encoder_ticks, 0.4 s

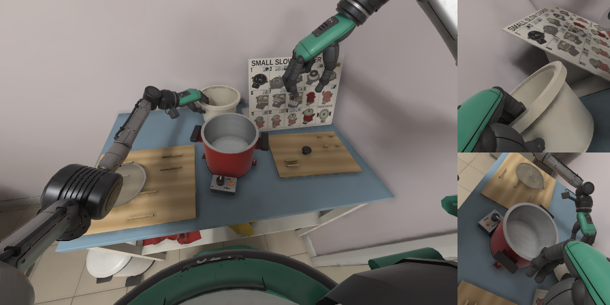R joints 77 62 -45 101 105 -101 -37, 430 -262 313, -4 -20 -98, 18 96 -21, 41, tips 15 19 125, 24 74 126, 6 74 126, -10 40 66, -22 39 59. L joints 55 7 -27 48 79 -53 -64, 672 1 99, 23 -41 -88, -43 77 -48, 1, tips 15 -42 123, 18 -58 123, 4 -57 125, -12 -63 121, -27 -83 110. Torso joints 314. Base. Head -9 48. Camera 106 -12 513, 61 -10 -79, -16 -99 1
2919,2750,1533,3202,3240,895,1628,41,15,19,125,24,74,126,6,74,126,-10,40,66,-22,39,59,2670,2124,1743,2595,2951,1445,1325,1,15,-42,123,18,-58,123,4,-57,125,-12,-63,121,-27,-83,110,314,0,0,2048,1945,2599

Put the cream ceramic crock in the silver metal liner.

2918,2752,1533,3206,3241,897,1629,40,16,19,125,24,74,126,6,75,126,-10,40,66,-21,39,59,2706,2169,1735,2742,2916,1392,1495,0,22,-84,95,20,-40,115,5,-46,120,-12,-58,119,-27,-82,110,315,0,0,2048,1945,2599
